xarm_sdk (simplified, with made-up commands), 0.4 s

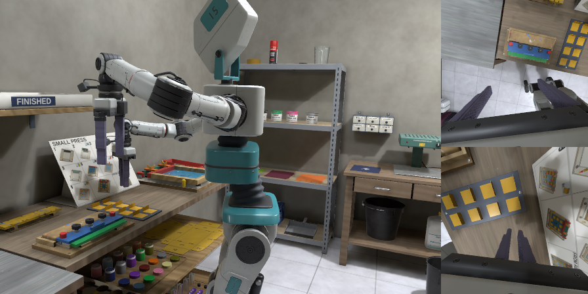R 518 -180 857, -2 0 -100, 73 -68 -1, 18. L 380 330 1079, 0 0 -100, 0 -100 0, 128. Base. Camera -7 1341 1275, 7 -99 -15, -100 -7 3
right.set_servo_cartesian([517.6, -180.2, 857.3, -179.5, 0.8, 46.8])
right.set_gripper_position(118)
left.set_servo_cartesian([379.6, 329.8, 1079.3, -179.9, 0.0, 0.0])
left.set_gripper_position(850)
base.move(0.0, 0.0, 0.0)

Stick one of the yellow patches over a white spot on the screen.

right.set_servo_cartesian([572.8, -123.2, 831.8, -179.9, 0.0, 68.4])
left.set_servo_cartesian([379.7, 330.0, 1079.2, -180.0, 0.0, 0.0])
